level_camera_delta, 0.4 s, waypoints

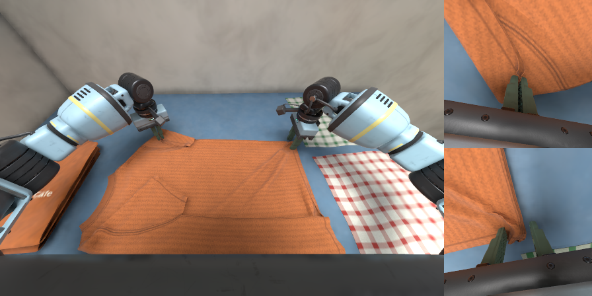R 271 435 374, -2 100 0, 5 0 100, 39. L -251 439 408, 0 100 1, -84 0 -54, 3. Base. Head 0 52. Camera 1255, 0 78 62, 100 0 0

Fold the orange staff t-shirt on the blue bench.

R500505500499499499500 L500501500500500500502 B500500500 E499499
